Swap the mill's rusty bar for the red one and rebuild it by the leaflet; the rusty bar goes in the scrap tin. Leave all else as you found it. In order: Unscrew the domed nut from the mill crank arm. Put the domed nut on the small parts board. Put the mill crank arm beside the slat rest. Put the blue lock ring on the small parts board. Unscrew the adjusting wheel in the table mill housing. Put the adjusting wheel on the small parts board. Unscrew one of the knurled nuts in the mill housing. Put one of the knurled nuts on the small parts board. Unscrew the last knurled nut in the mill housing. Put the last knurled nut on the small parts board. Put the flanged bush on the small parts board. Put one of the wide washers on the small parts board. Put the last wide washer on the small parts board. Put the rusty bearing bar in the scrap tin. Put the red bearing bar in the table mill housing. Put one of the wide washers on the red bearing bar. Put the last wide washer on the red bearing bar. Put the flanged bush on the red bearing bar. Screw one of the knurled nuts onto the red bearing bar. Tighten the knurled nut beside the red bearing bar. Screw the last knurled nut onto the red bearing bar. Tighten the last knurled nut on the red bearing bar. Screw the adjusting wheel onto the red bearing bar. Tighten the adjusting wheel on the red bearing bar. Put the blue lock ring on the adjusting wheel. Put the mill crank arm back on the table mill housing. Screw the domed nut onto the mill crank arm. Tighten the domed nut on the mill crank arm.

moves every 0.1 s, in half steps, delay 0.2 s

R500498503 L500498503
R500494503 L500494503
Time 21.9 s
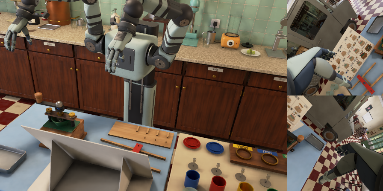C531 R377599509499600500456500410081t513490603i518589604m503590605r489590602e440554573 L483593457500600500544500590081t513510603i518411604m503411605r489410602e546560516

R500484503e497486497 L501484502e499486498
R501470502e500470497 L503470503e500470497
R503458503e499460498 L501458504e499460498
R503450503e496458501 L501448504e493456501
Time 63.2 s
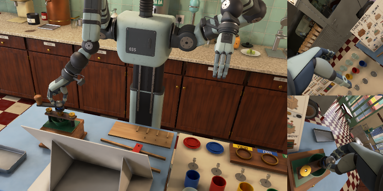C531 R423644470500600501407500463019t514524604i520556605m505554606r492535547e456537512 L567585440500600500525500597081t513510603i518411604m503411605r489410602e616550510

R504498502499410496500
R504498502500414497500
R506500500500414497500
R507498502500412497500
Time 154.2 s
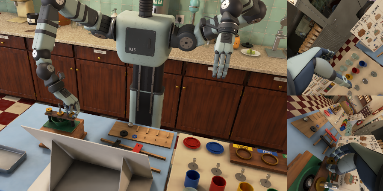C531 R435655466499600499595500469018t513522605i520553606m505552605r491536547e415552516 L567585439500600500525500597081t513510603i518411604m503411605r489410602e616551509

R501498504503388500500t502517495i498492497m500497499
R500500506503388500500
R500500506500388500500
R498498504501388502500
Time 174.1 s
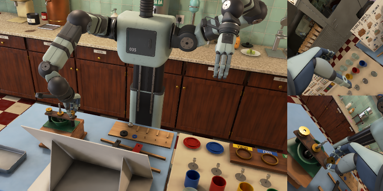C531 R436653467501600500518500598018t513523604i521554605m505553604r492536547e443567495 L568586439500600500525500597081t513510603i518411604m503411605r489410602e616551509

R563506532498550501500
R575526538498570501500
R577542539500588500500
R571550536500600500500e468488512
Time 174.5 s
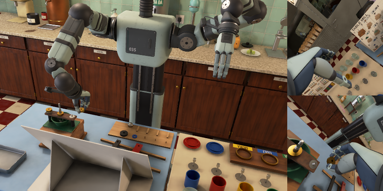C531 R447653472500600500544500590018t512523604i521554605m505553604r492536547e446561497 L567585440500600500525500597081t513510603i518411604m503411605r489410602e616551509

R566556533500604500500e464494510
R563560532500602500500
R563566532500596500500
R559570531500586500500
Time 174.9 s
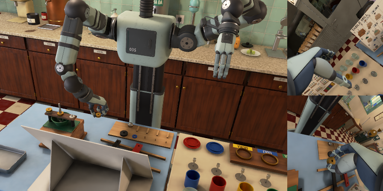C531 R463665479500600500593500537018t512523604i521554605m505553604r492536547e441558499 L567585440500600500525500597081t513510603i518411604m503411605r489410602e616551509

R545568524498566501500
R527560516498542501500
R512544508497520500500
R501528504499508498500
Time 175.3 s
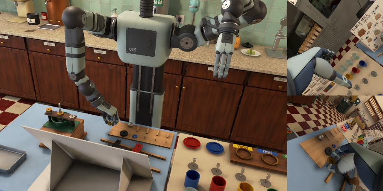C531 R475679484500600501598501481018t512523604i521554605m505553604r492536547e438564497 L568585440500600500525500597081t513510603i518411604m503411605r489410602e616551509

R498514504
hold
hold
hold
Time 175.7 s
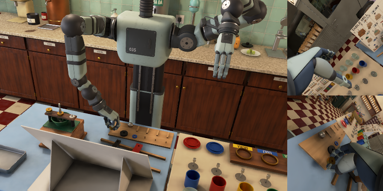C531 R476685484500600500597500474018t512523604i521554605m505553604r492536547e437571495 L567585439500600500525500597081t513510603i518411604m503411605r489410602e616551509

hold
R498498501
R497498500
Ri497491497m501496498
hold
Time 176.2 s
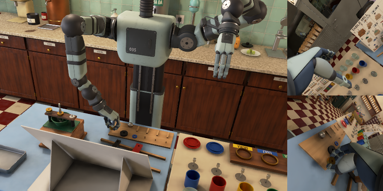C531 R476685484500600500597500475018t512523604i521554605m505553604r492536547e437571495 L567585440500600500525500597081t513510603i518411604m503411605r489410602e616551509

hold
R498512501
R500524500
R498526501
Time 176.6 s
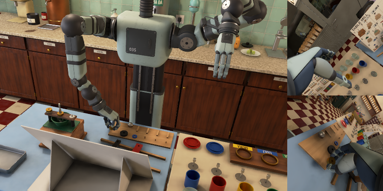C531 R475685484500600500597500475018t512523604i519554605m505554604r492536547e437571495 L567585440500600500525500597081t513510603i518411604m503411605r489410602e616551509

R500522503t503513497i499492498m500497500
R500512503t503511497i499493498
hold
Rt502513497m500497499
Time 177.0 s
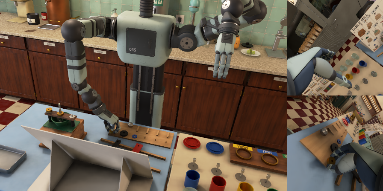C531 R476690484500600500597500474018t512523604i519554605m506554604r492536547e437576494 L567585439500600500525500597081t513510603i518411604m503411605r489410602e616551509

Rt502514496i499492497m500496498
Rt502511497i499493498m500497499
Rt501504499i500498500m500499500
Rt500499500i500501500m500501500
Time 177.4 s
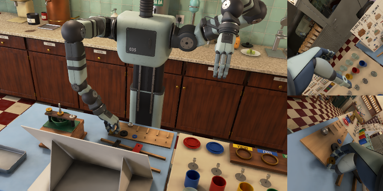C531 R476690484500600500597500474018t512523604i520554605m506554605r492536547e437577494 L567585440500600500525500597081t513510603i518411604m503411605r489410602e616551509

Rm500501500
Rt500499500i500501500m500501500
Rt500499500i500501500m500502500
Rt500497500i500503500m500504500
Rt500493500i500507500m500508500r500499502
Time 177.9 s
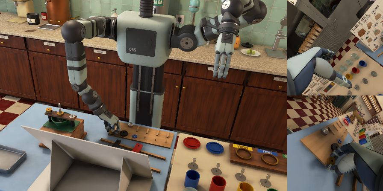C531 R476691484500600500597500474022t512521604i520556605m505555605r492536547e437577494 L567585440500600500525500597081t513510603i518411604m503411605r489410602e616551509

Rt500494500r500498505
Rt500497500r500498506
Rr500499505
Rr500500504
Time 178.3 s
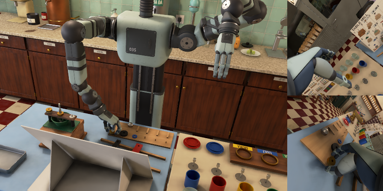C531 R476691484500600500597500475035t512515604i520563605m505563605r492534551e437577494 L567585440500600500525500597081t513510603i518411604m503411605r489410602e616551509

R497496503
R498478501r500500502
R496456501500504500500
R486434499500526500500
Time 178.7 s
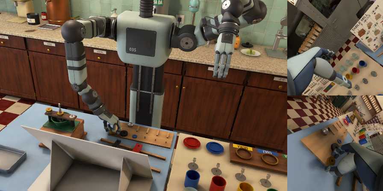C531 R476690484500600500597500475035t512516604i520563606m505563605r492534555e437577494 L567585440500600500525500597081t513510603i518411604m503411605r489410602e616551509

R472420498500554500500
R456422496500580500500
R445434495500596500500
R449446494500598500500
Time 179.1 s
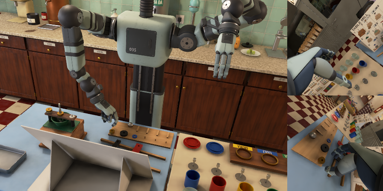C531 R471675483500600500586500449035t512516604i520563606m505563605r492534555e434563498 L568585439500600500525500597081t513510603i518411604m503411605r489410602e616551509

R458456494501594502500e534444523
R466464495500584503500e559448515
R473468497500572503500e596454509
R475472498500566500500e613462507
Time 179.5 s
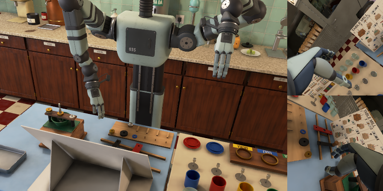C531 R461664482500600501530501405035t512516604i520563605m505563605r492534555e434550506 L567585440500600500525500597081t513510603i518411604m503411605r489410602e616551509

R473476497500566500500e600476511
R472476498501570502500e573486510
R469474498500574503500e545492509
R466474495500582503500e515496505
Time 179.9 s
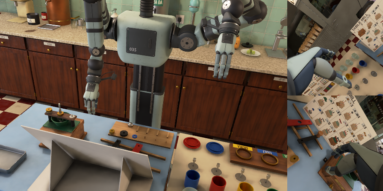C531 R456658481501600501480501402035t512516604i520563606m505563605r492534555e454541508 L568586440500600500525500597081t513510603i518411604m503411605r489410602e616551509

R463472495501594502500e508496506
R459468493500604500500e493498501
R459468493500608503500e485502495
R458470494501610502500
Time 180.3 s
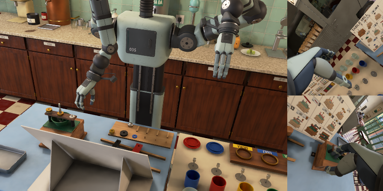C531 R448652479500600500424500434035t512516604i520563605m505563605r492534555e459539510 L567585440500600500525500597081t513510603i518411604m503411605r489410602e616551509

R456472496501608502500
R455472497501606502500
R454472496500606500500
R451474495498608501500
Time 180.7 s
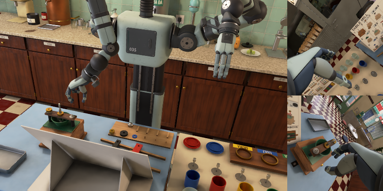C531 R439645478500600500401500511035t512516604i520563606m505563605r492534555e456540509 L568585440500600500525500597081t513510603i518411604m503411605r489410602e616551509

R448478495501608502500
R444480493501606502500
R439484495501606502500
R435494493500606500500
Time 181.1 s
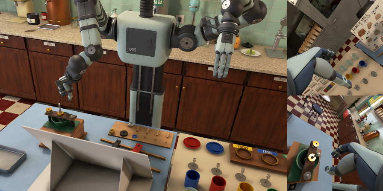C531 R428640476500600500441500580035t512516604i520563605m505563605r492534555e448546505 L567585440500600500525500597081t513510603i518411604m503411605r489410602e616551509

R431508491498606501500e459564475
R438528493498598501500e446570481
R457554500500582500500e434578489
R479566503500558500500e438568499
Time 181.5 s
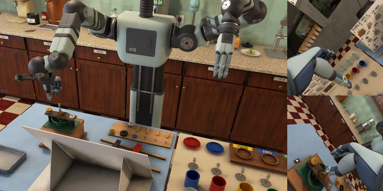C531 R414640474499600500517500599035t512516604i520563605m505563605r492534555e440559499 L567585439500600500525500597081t513510603i518411604m503411605r489410602e616551509

R493554504498532501500
R500538503498514501500
R503528503
R503520503
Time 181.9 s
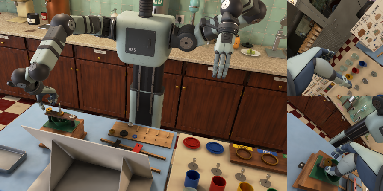C531 R410653473500600501553500585035t512516604i520563606m505563605r492534555e426574498 L567585440500600500525500597081t513510603i518411604m503411605r489410602e616551509

hold
hold
R498500504
hold
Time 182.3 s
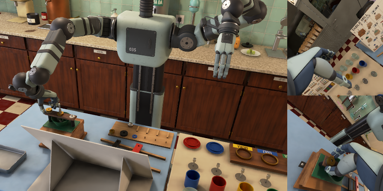C531 R410656473500600500553500585035t512516604i520563605m505563605r492534555e426576498 L567585440500600500525500597081t513510603i518411604m503411605r489410602e616551509

hold
hold
R501500504
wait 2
Rt500501500i500498500m500499500
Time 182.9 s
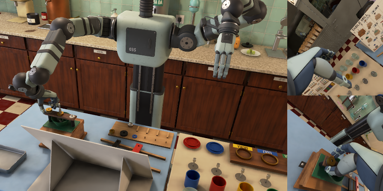C531 R410656473500600500553500585035t512516604i520563606m505563605r492534555e426576498 L567585440500600500525500597081t513510603i518411604m503411605r489410602e616551509

Rt500505500i500495500m500496500
Ri500495500
Ri500494500m500496500
Rt500504500i500494500m500496500
Rt500504500i500494500m500496500
Rt500504500i500494500m500496500
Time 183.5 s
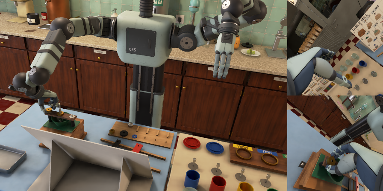C531 R410656473500600500553500585025t512520604i520557606m505559605r492534555e426576498 L567585440500600500525500597081t513510603i518411604m503411605r489410602e616551509

Rt500499500i500499499m500496500
Ri500500499m500496500
Rt501505499i499495499m500499500
Rt502516496i499489498m499494498r500500498
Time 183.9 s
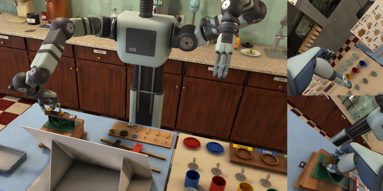C531 R410656474500600500553500585021t512522605i520554606m505556605r492534555e426576498 L567585440500600500525500597081t513510603i518411604m503411605r489410602e616551509

Rt502522493i498486496m499492496
R500500503499496498500m499491496r500500497
R501498504499458498500m500491496
R501498504500416500500r500500498
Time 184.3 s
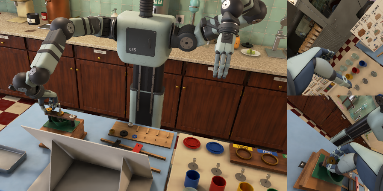C531 R410656474500600500553500585017t513523604i521553606m505554605r492534554e426576498 L567585440500600500525500597081t513510603i518411604m503411605r489410602e616551509

R501498502500394500500r500500498
R501496502500390497500r500500498
R500498503500390497500t501522492i498486495m500490496r500500498
R500498503499390498500t500525491i497484495m500489496r500500498
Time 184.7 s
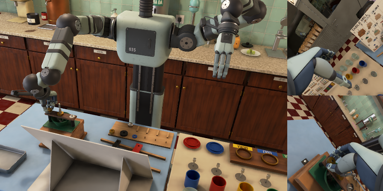C531 R410656474500600500504500600017t513524604i520553606m505554605r492534552e434570496 L567585439500600500525500597081t513510603i518411604m503411605r489410602e616551509

R503498503499390498500t501527489i497483494m500488495r500500498
R503498503500390500500r500501498
R503498503500390500500e531450523
R503498503500390497500
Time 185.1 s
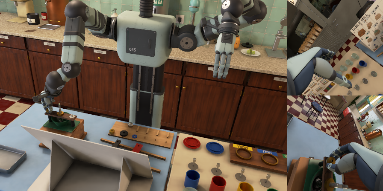C531 R410656474500600500428500570017t513524604i521553606m506554605r492534549e442557499 L567585440500600500525500597081t513510603i518411604m503411605r489410602e616551509

R503498503500390497500
R502498506500392497500r500501499
R504498505497396497500
R504500505497400497500e445476532
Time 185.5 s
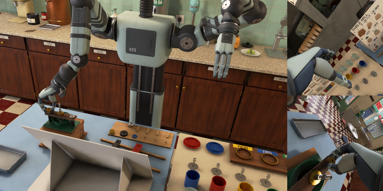C531 R410656473500600501401500483016t513525604i521552606m506555605r492535548e445545506 L567585439500600500525500597081t513510603i518411604m503411605r489410602e616551509

R504500505499408498500
R504498505499414498500
R504500505500418497500
R504500505500416497500
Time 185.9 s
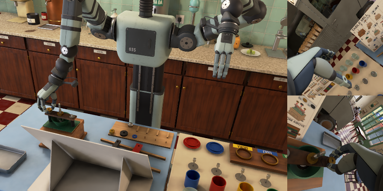C531 R410656473499600500431500427016t512525604i521552606m506555605r492536547e435542512 L567585440500600500525500597081t513510603i518411604m503411605r489410602e616551509

R504498505500412497500
R503500503500406497500t505525490i496484493m499485494
R504500502500398497500
R504498502499392498500
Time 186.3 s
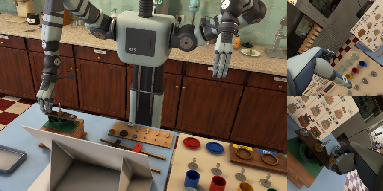C531 R409656474499600500497500400016t510525604i521551606m506555605r492536547e413544525 L567585440500600500525500597081t513510603i518411604m503411605r489410602e616551509

R504498502499390498500t506527489m499487494
R503498503499390498500
R503498503500388500500
R504498502500388500500
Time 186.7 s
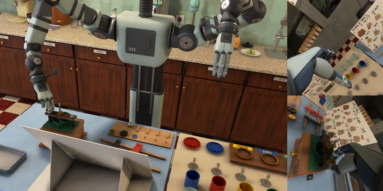C531 R409656474500600500562500422016t511523604i520550605m506554605r492536547e408550524 L567585440500600500525500597081t513510603i518411604m503411605r489410602e616551509

R504498502502390499500
R504498502502390499500m499490496
R504498502499390498500
R504498502499390498500
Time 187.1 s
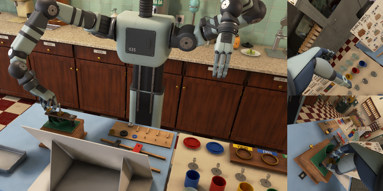C531 R409656474500600500600500494016t513523605i520550605m506553604r492536547e408562515 L567585440500600500525500597081t513510603i518411604m503411605r489410602e616551509

R504498502500390500500
R504498502500392500500
R504498502500392500500e587514448
R504498502500412500500e594498455
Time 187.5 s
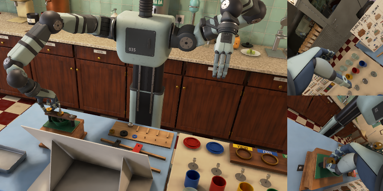C531 R409656474500600500571500570016t514523604i520551605m506553605r492536547e415573505 L567585440500600500525500597081t513510603i518411604m503411605r489410602e616551509

R504496502500454500500
hold
hold
R503498503498504501500t499523492i497487495m499492497
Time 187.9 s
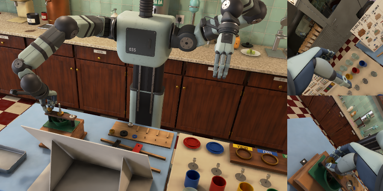C531 R409656474500600501517499599016t515523604i520552605m505553605r492536547e431574496 L567586439500600500525500597081t513510603i518411604m503411605r489410602e616551509

R504498502498506501500t500509498i499495499m500497499
R504498502498506501500t501500500i500501500m501500500
R504498502500506500500t501499500m501500500
R503498503500506500500m500501500
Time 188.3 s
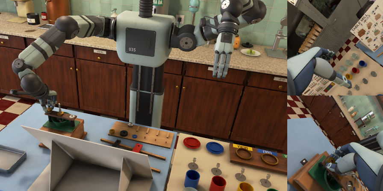C531 R409656474500600500518500598017t515523605i520553606m505553605r492536547e431573496 L567585440500600500525500597081t513510603i518411604m503411605r489410602e616551509

R500498503500514500500t499499499i500500499
R500500503498550501500t499498499i500502499m499503499
R501502504498588501500t499495499i500507499m500506499r500499502
R501500504500606500500t498495500i499508499m500507499r500499504
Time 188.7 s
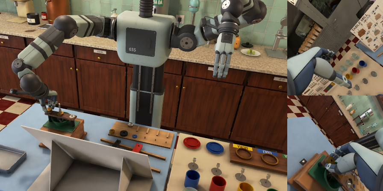C531 R410655474500600501524499597021t516521605i521555606m506555605r492536547e428573498 L567585440500600500525500597081t513510603i518411604m503411605r489410602e616551509

R498500504500608500500t498497500i499506500m500505500r500498506
R500498503500608500500t498499501i499502501m500502501r500499505
R503498503500608500500r500499504
R503498503500608500500i500499500r500500503
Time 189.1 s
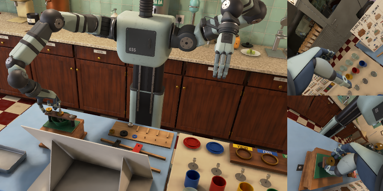C531 R410656473500600500583500556033t514516604i520562605m505561604r492534551e413569508 L567585440500600500525500597081t513510603i518411604m503411605r489410602e616551509

R503498503498610501500
R503498500498610501500
R503498500501608502500
R500498500501608502500t500501500e493458546
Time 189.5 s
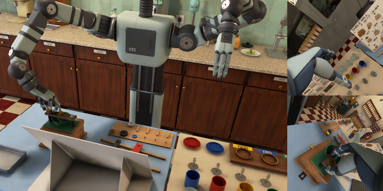C531 R410656474500600500597500476032t513516605i520562605m506560605r492534555e406559519 L567585440500600500525500597081t513510603i518411604m503411605r489410602e616551509

R501498502500608503500
R500498503498608501500
R498498501498608501500
R498498501501600502500
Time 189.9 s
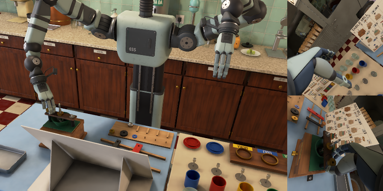C531 R410656474500600501548501413032t513517605i520562605m505562605r492534555e405549529 L567585440500600500525500597081t513510603i518411604m503411605r489410602e616551509

R500498500501590502500e552480465
R500498500500586503500
R498498501500584503500
R498498501498582501500
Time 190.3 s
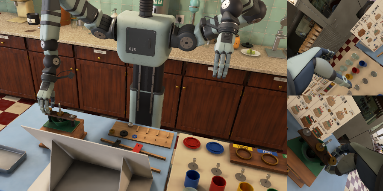C531 R410656474501600501475501403032t513517605i520562605m505562605r492534555e413543526 L567585440500600500525500597081t513510603i518411604m503411605r489410602e616551509

R500500500500586500500
R499500498501592502500
R497500500501598502500
R498500501500604503500
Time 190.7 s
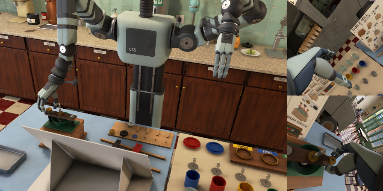C531 R410655474501600500423501437032t513517605i520562605m505562605r492534555e431542513 L567585440500600500525500597081t513510603i518411604m503411605r489410602e616551509

R497500503500608503500
R497500503501610502500
R498500501500610500500
R498500501500610500500
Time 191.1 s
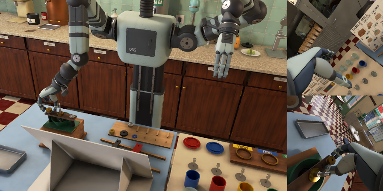C531 R410655474500600500400500508032t513517605i520562605m505562605r492534555e442549504 L568585440500600500525500597081t513510603i518411604m503411605r489410602e616551509

R497500503500608500500
R498500504501608502500
R498500504501608502500
R500500503498608501500
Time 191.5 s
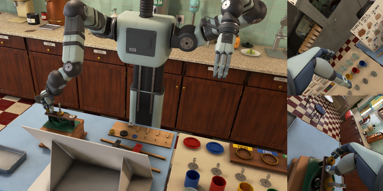C531 R410655473500600500439500580032t513517605i520562605m505562605r492534555e439560498 L567585439500600500525500597081t513510603i518411604m503411605r489410602e616551509

R500500503498608501500
R500500506500608500500e448538508
R500500506499584498500
R500498506499540498500e468504512
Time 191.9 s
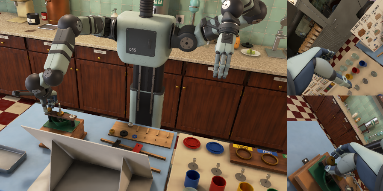C531 R410655473499600500518500598032t513517605i520562605m505562605r492534555e433573496 L567585439500600500525500597081t513510603i518411604m503411605r489410602e616551509

hold
hold
R501500502
R500500503
